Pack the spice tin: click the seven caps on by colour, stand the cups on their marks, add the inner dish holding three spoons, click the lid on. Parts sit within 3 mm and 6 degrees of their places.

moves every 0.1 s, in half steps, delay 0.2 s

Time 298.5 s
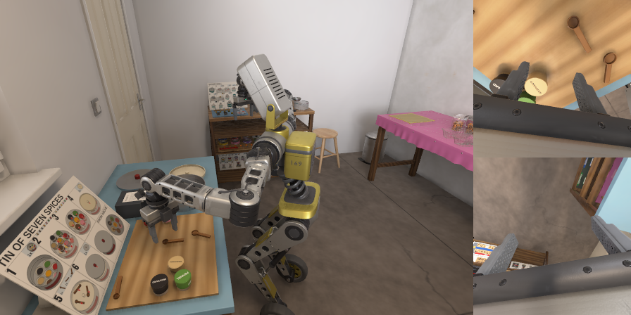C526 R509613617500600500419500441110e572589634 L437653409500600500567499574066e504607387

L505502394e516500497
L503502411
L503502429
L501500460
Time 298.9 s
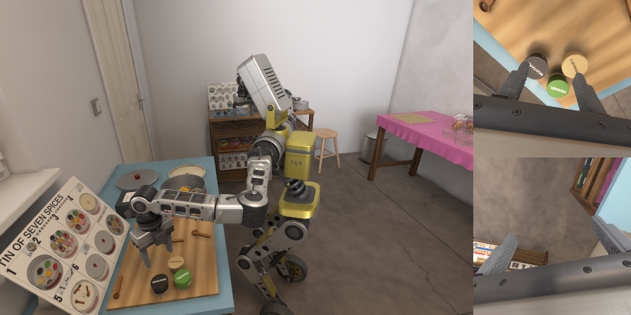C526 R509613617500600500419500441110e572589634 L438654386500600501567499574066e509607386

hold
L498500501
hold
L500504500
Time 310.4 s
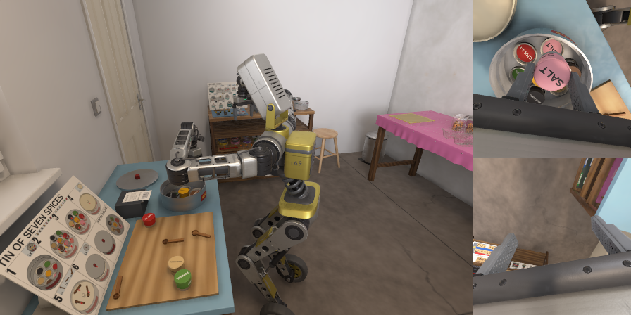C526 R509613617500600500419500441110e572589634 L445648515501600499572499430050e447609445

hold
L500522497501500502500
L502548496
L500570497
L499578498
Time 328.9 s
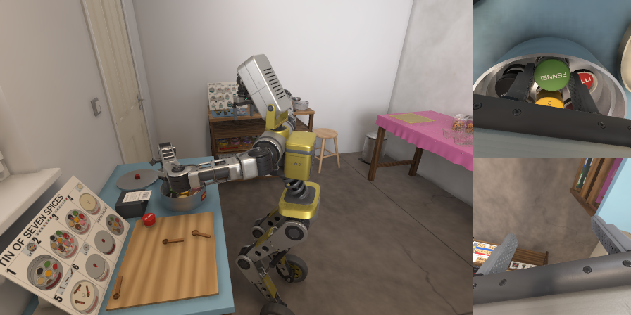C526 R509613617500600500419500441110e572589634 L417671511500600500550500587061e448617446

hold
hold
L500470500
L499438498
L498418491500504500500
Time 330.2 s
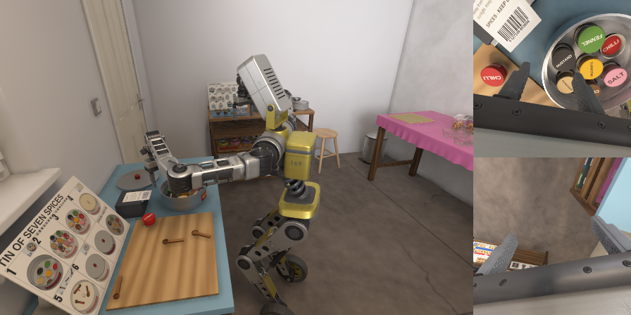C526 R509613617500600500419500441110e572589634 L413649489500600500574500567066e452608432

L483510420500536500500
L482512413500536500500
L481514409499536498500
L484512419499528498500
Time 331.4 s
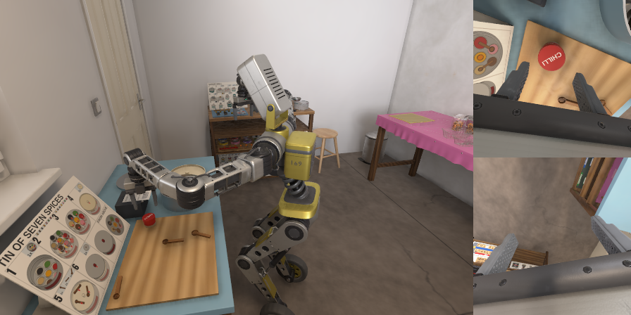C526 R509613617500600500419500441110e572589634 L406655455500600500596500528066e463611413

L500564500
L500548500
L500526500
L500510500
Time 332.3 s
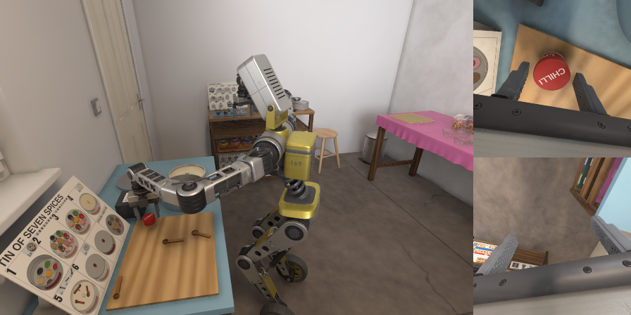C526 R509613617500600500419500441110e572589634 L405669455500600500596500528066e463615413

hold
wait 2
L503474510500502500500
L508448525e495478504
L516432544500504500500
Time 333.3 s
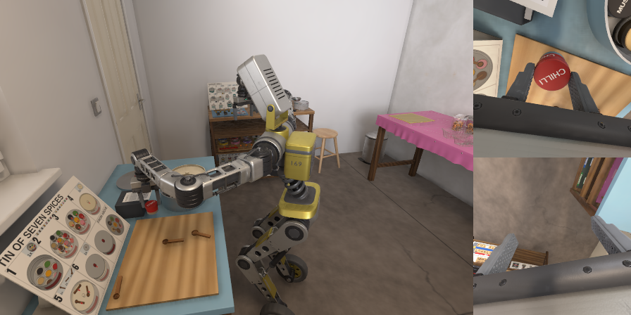C526 R509613617500600500419500441110e572589634 L409654466500600499597501525051e460609417

L533472589500506500500
L536484593500506500500
L534492594500506500500
L536500595500506500500
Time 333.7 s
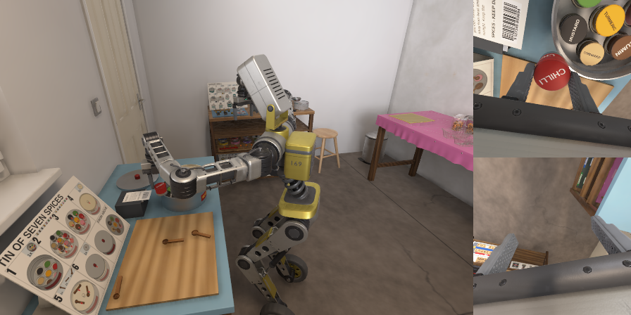C526 R509613617500600500419500441110e572589634 L416646482500600499598500521051e455607425

L536506595500506500500
L534510594502506499500
L532512591502504499500
L527510576500504500500
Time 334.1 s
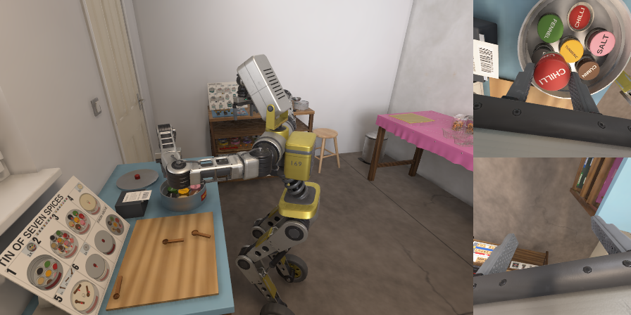C526 R509613617500600500419500441110e572589634 L423646503500600499599500516051e449607439

L522508557
L512504529
L504502507
L500500500
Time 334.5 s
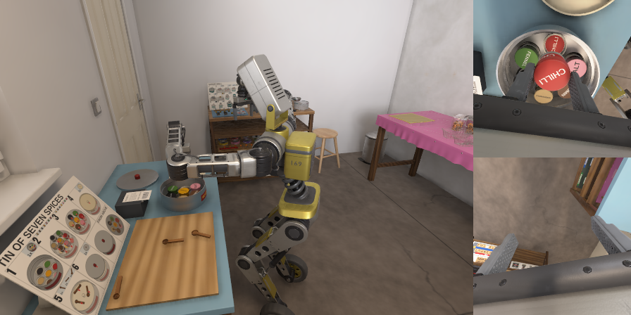C526 R509613617500600500419500441110e572589634 L430648520500600499599500514051e446608452

hold
L500504500
L497522500503500500500
L497544500
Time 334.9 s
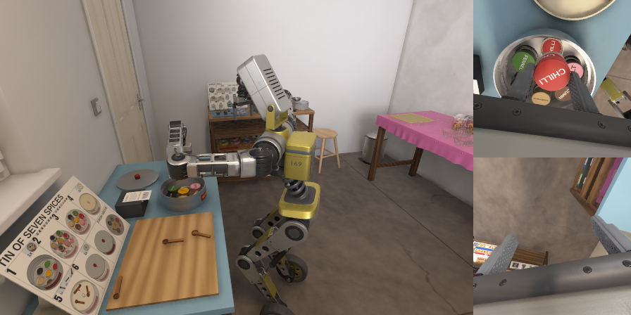C526 R509613617500600500419500441110e572589634 L430648521500600499599500514051e446608453

L498566501
L498578501
L500568500
L502550499
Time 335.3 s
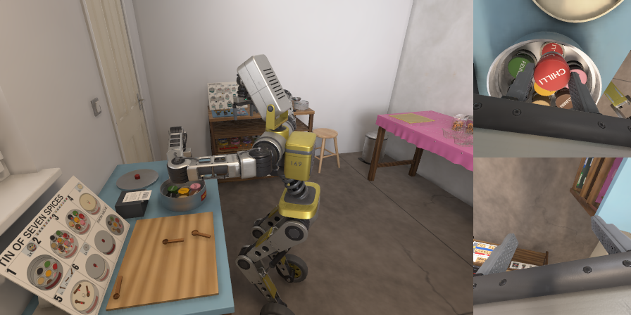C526 R509613617500600500419500441110e572589634 L430660522500600500599500514051e447614452

L500532500
L500522500
hold
hold
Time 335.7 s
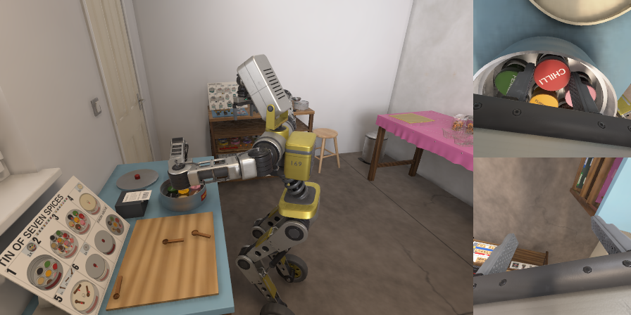C526 R509613617500600500419500441110e572589634 L430670521500600500599500514051e447618451

hold
L500500500500500500510
L500500500500500500507
hold
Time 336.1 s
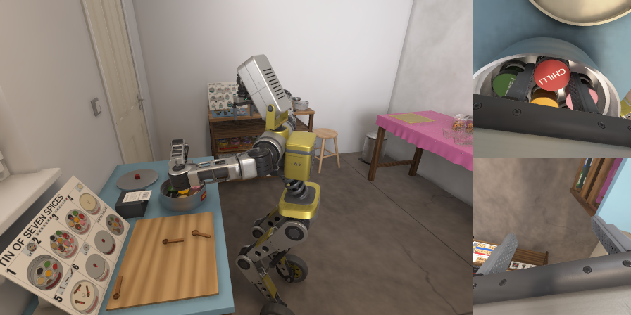C526 R509613617500600500419500441110e572589634 L430671521500600500599500514051e447618451

hold
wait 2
L500470500
L500438503
L499414508
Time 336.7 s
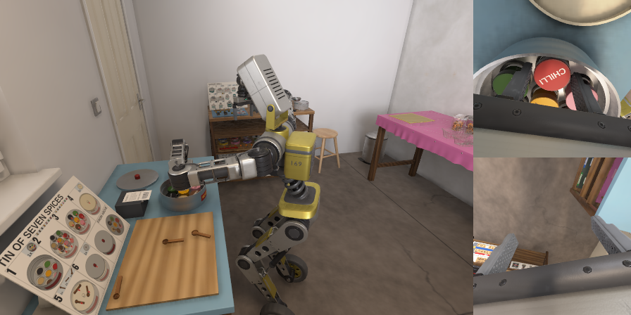C526 R509613617500600500419500441110e572589634 L430670521500600500599500514058e447617451

L498412523500498500500
L494446555500490500500
L491488586500484500487
L488516601500480500500
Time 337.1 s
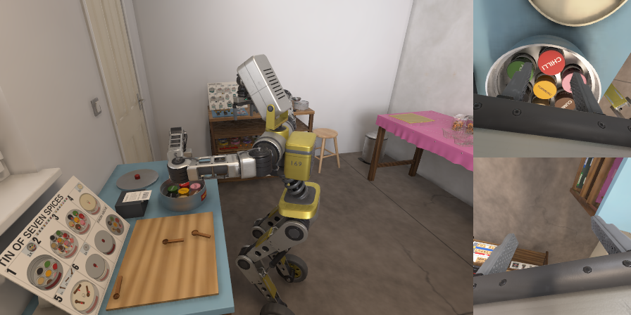C526 R509613617500600500419500441110e572589634 L429652525500600501599500516058e446610458

L488528601500478500500
L488536601500478500500
L489536598501480502500
L491530583501484502500
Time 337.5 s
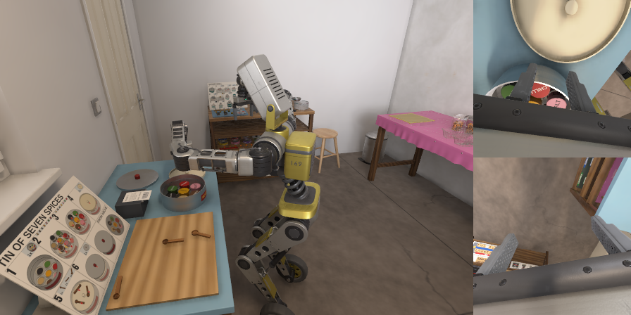C526 R509613617500600500419500441110e572589634 L427655544501600500596499528045e448610476

L492522562501490502500
L494514534
hold
hold
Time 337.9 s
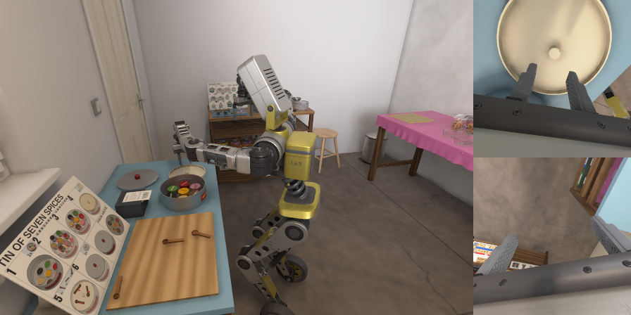C526 R509613617500600500419500441110e572589634 L425661562501600500592499540045e456611497

hold
L498522501498498501500
L498546501
L501564502
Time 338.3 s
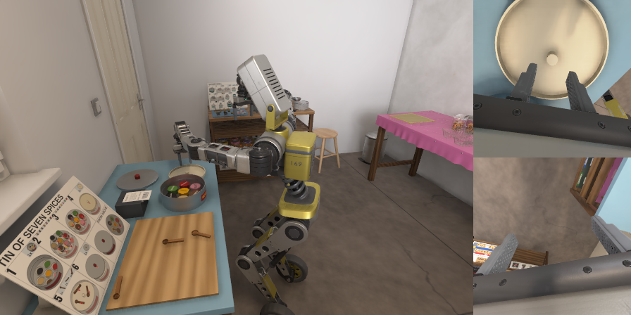C526 R509613617500600500419500441110e572589634 L425662563500600501592499540045e457611498

L500566500
L500550500
L500528500
L500512500
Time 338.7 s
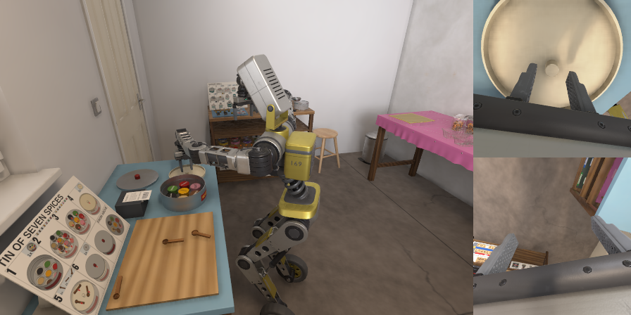C526 R509613617500600500419500441110e572589634 L425674564500600500591500541045e458617499

hold
hold
L500500500500500500460
L500500500500500500460
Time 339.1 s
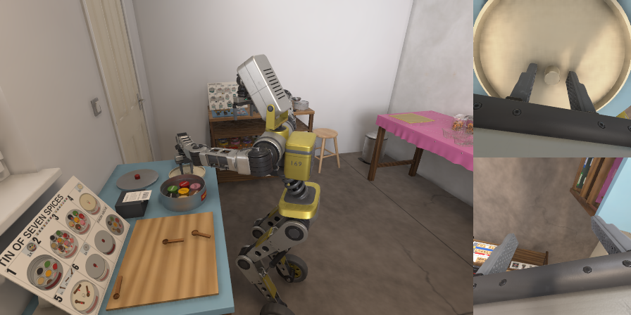C526 R509613617500600500419500441110e572589634 L425678564500600500591500541045e458619500

L500500500500500500470
hold
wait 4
L500472500
L500442500
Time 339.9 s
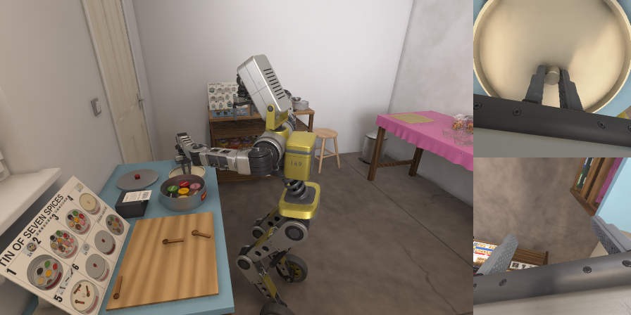C526 R509613617500600500419500441110e572589634 L425678564500600500591500541021e458619500

L500416500
L502404496
L503406476
L505420454500498500500
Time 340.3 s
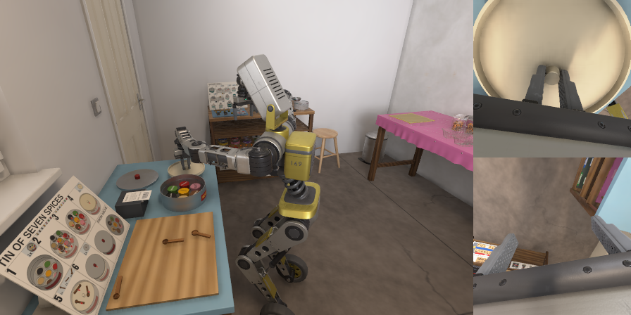C526 R509613617500600500419500441110e572589634 L425664564500600500591500541021e457611498

L508450428499494498500
L512476409499492498500
L513494400499492498500
L513504398499492498500
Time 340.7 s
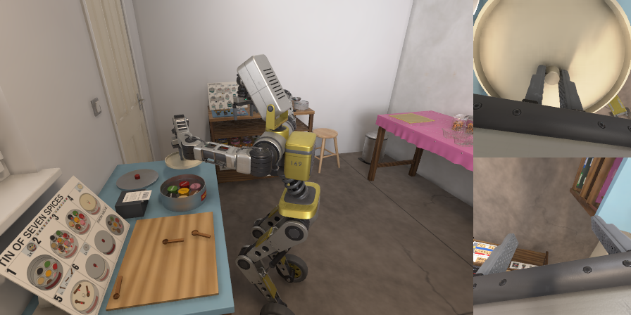C526 R509613617500600500419500441110e572589634 L426650554499600500591501542021e451606487

L513508398499492498500
L513508398499492498500
L514510399500492497500
L514512402500494497500
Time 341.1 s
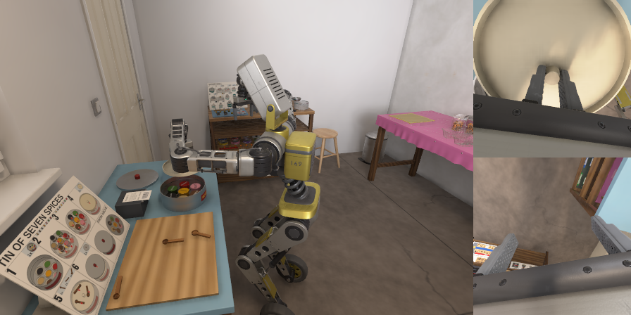C526 R509613617500600500419500441110e572589634 L429650532499600500588501548021e446608463

L511510417499496498500
L508508438499496498500
L504506468
hold
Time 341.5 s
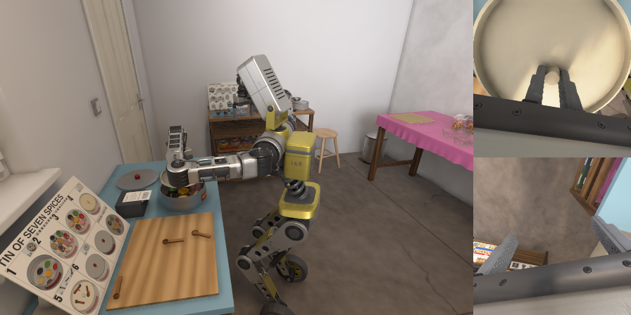C526 R509613617500600500419500441110e572589634 L432652510500600500585500552021e449611440

L500500500
hold
L499502498501500502500
L499514496510500502500
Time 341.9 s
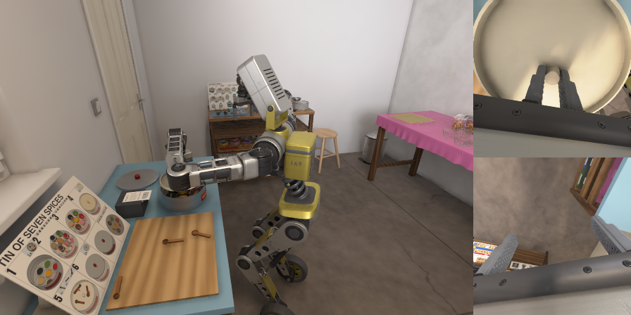C526 R509613617500600500419500441110e572589634 L432653508500600500585500553021e449611439

L499526490518500503500
L499526493
L500520497
L502512496500500500500
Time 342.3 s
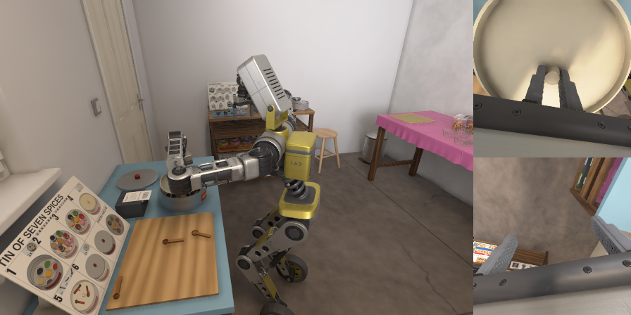C526 R509613617500600500419500441110e572589634 L432656506499600508585497553021e451614433

L501504489
L501502489
L502502493
L500506494497500500500
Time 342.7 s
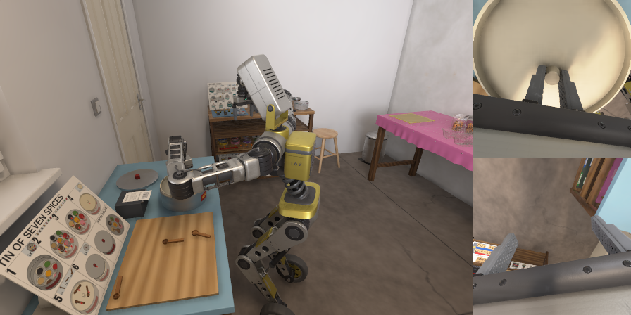C526 R509613617500600500419500441110e572589634 L432659505498600508585497553021e452615432

L500510494493500498500
L500516497490500498500
L500520497489500499500
L500520497492500499500
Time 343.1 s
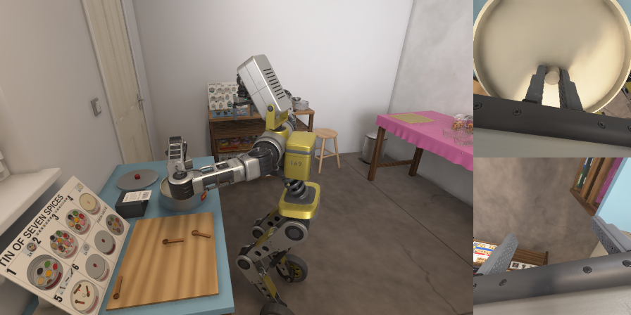C526 R509613617500600500419500441110e572589634 L432660505499600506585498552021e451615433

L502520499493500498500
L500516500
L500512500
hold
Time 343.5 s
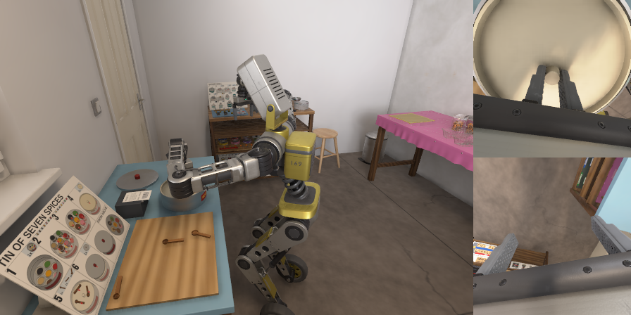C526 R509613617500600500419500441110e572589634 L432664505500600500585500552021e451616435

hold
L500500500500500500521
hold
hold
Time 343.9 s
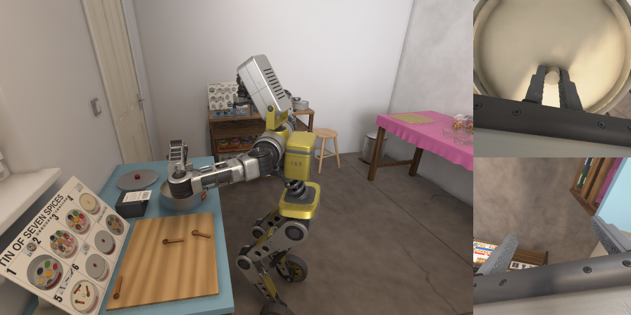C526 R509613617500600500419500441110e572589634 L432665505500600500585500552021e451616435

hold
hold
hold
L500470500e498480501
L500438497500498500500
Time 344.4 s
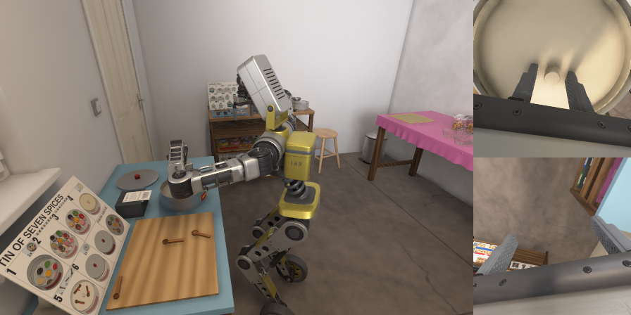C526 R509613617500600500419500441110e572589634 L432665505500600500585500552042e451616435

L502422480500492500500
L502426456500486500500
L503452429500476500500
L506482411500468500500
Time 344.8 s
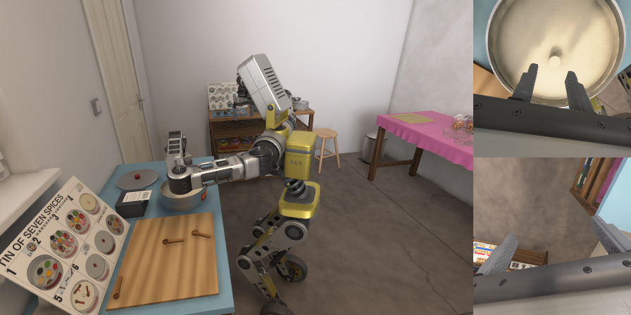C526 R509614617500600500419500441110e572589634 L432650500499600500582500557042e452610432

L508502410499464498500
L507510415499462498494
L505514422500462500500
L504514426500462500500
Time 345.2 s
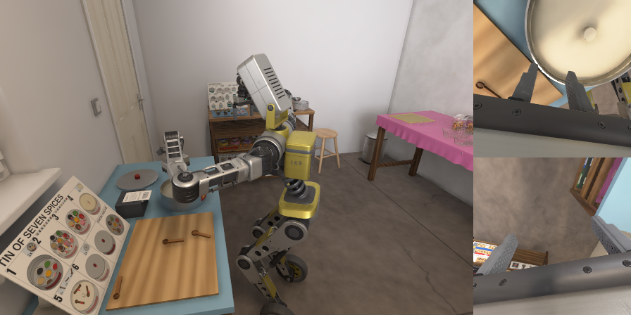C526 R509613617500600500419500441110e572589634 L434649481500600500564500577036e461609416

L503514429500464500500
L503516429500464500500
L505516428499462498500
L506516427499462498500
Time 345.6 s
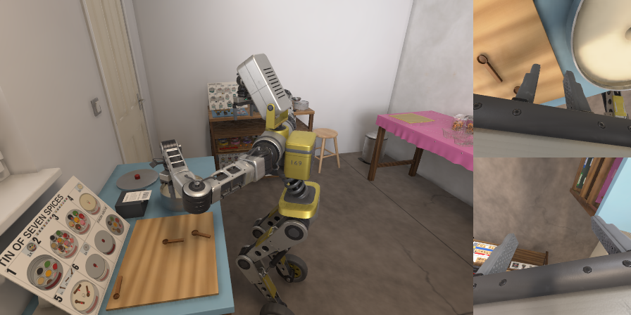C526 R509613617500600500419500441110e572589634 L435651467499600500543500590036e469610406

L505516425500462500500
L504518421500462500500
L506522414500464500500
L505522410500466500500
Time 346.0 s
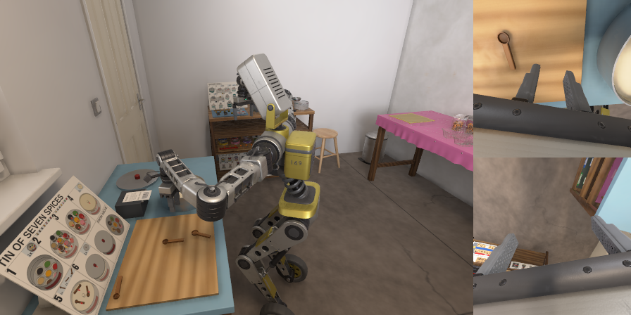C526 R509613617500600500419500441110e572589634 L436655450500600500515500599036e481609397

L504520418498472501500
L506516435498480501500
L503508463500490500500
Le503504497
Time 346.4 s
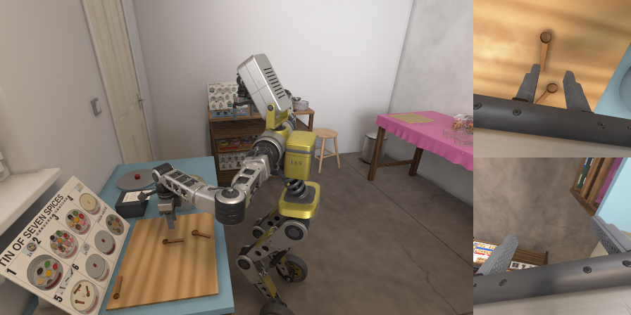C526 R509613617500600500419500441110e572589634 L437660431499600500490500599036e497607389

hold
hold
L501522502499500498500
L501546504
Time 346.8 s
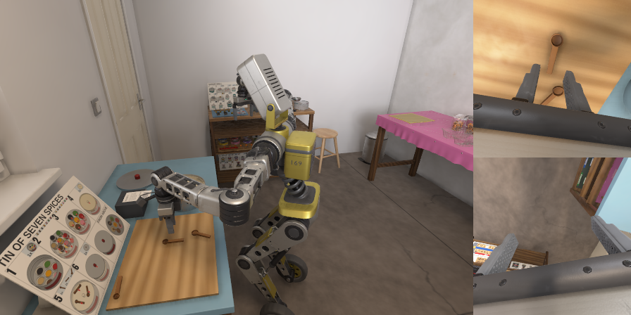C526 R509613617500600500419500441110e572589634 L437660429500600500489500599036e498607389

L500562503
L501566502
L502550499
L500528500
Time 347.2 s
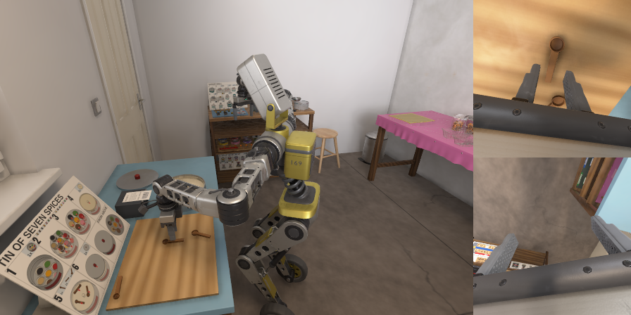C526 R509613617500600500419500441110e572589634 L437671430501600500489500599036e497608389

L500512500
hold
hold
L500500500500498500464
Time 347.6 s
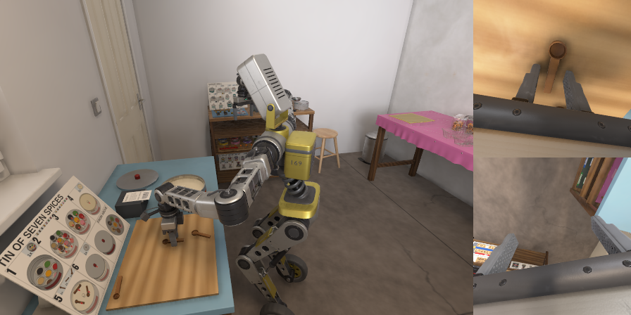C526 R509613617500600500419500441110e572589634 L437677430500600500489500599036e496608390

hold
L500500500500500500500
hold
hold
hold
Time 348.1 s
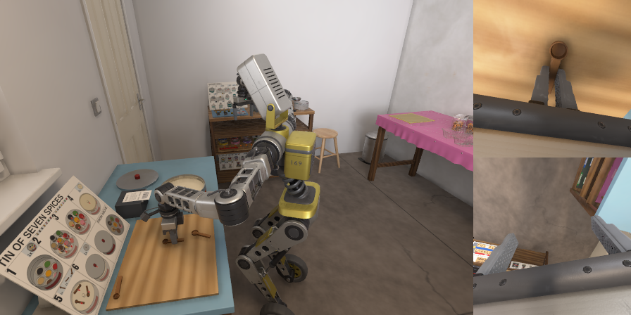C526 R509613617500600500419500441110e572589634 L437677430500600500488500599011e496608390

L502476514500496500500
L503452534500492500500
L503444560500486500500
L504450583500482500500
L506458594500478500500
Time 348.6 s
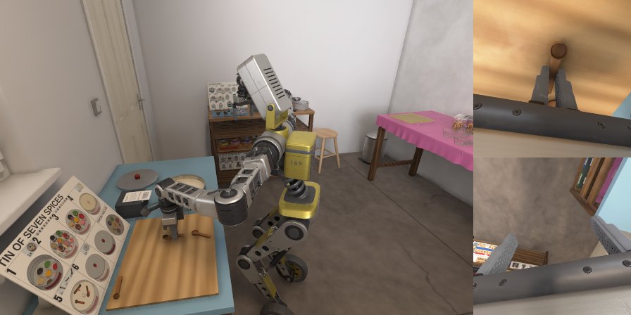C526 R509613617500600500419500441110e572589634 L438670435500600500484500599011e493608391

L507462599500474500500
L507466599502472499500
L507472599502472499500e425502550
L507476601500472500500e424496562
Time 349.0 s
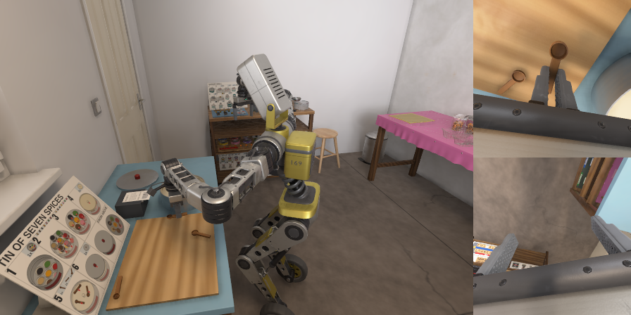C526 R509613617500600500419500441110e572589634 L439661456500600499466500594011e479611398

L507480604500472500500
L507488604500474500500
L506494600500478500500
L505498584502484499500
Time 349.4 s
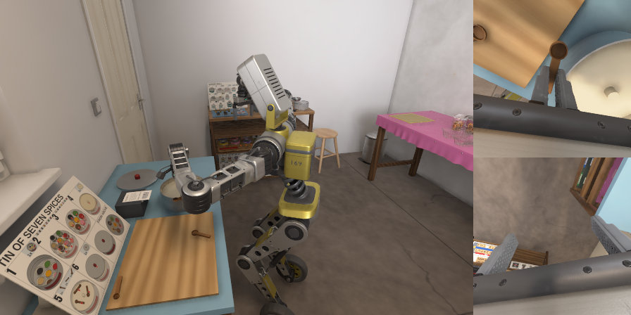C526 R509613617500600500419500441110e572589634 L441656475500600499449501586011e466610409

L506502563503490500500
L503502534501494502500
L501502510
hold
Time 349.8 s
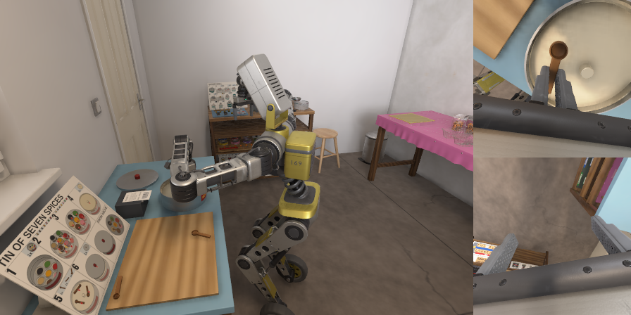C526 R509613617500600500419500441110e572589634 L442655494500600500439501579011e455611424

hold
hold
L500514500
L500530500
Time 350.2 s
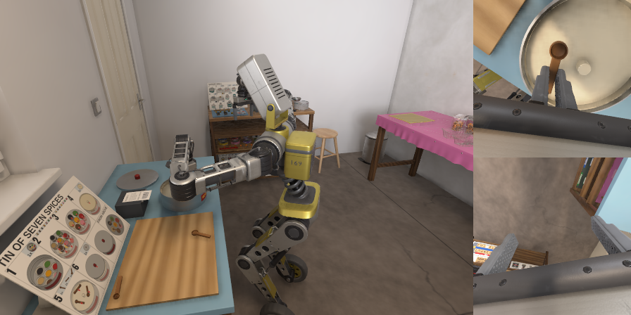C526 R509613617500600500419500441110e572589634 L442655495500600500438500578011e455611425

L500538500
L502538499502500499500
L500530500
L500518500
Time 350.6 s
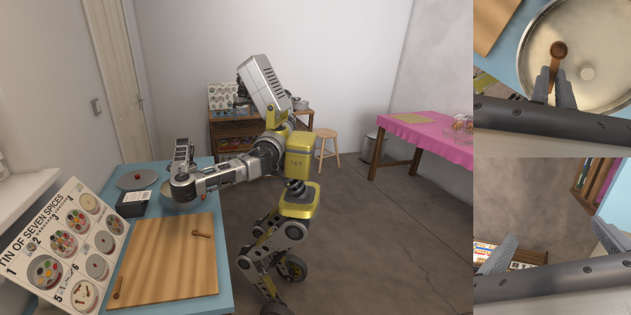C526 R509613617500600500419500441110e572589634 L442662495500600500438501578011e455614424

L500508500
hold
hold
hold
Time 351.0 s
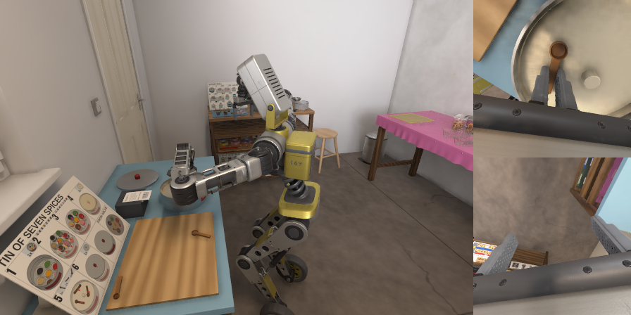C526 R509613617500600500419500441110e572589634 L442665495501600500438500578011e455615424

L500500500500500500519
hold
hold
hold
hold
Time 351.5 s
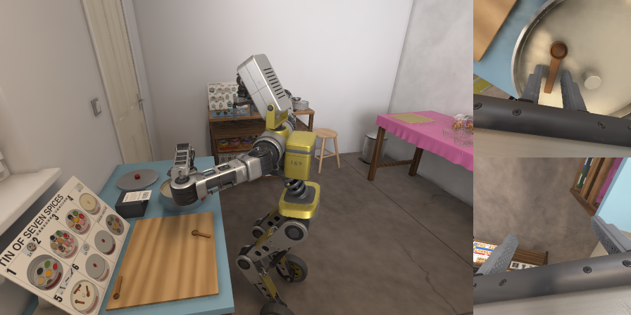C526 R509613617500600500419500441110e572589634 L442665495500600500438500578030e455615424

hold
L499468498
L500438494500502500500
L510432471500510500500e512468477
L520444444500520500500
L528472422500534500500
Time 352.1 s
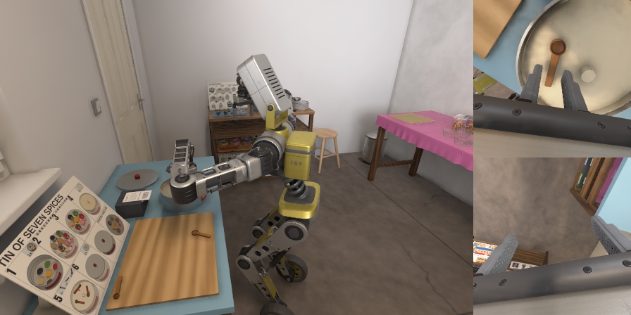C526 R509613617500600500419500441110e572589634 L442657494500600500439500580030e456611422

L534500406499546498506
L536516399500554500500
L538520400500560500500
L537520401499562498500
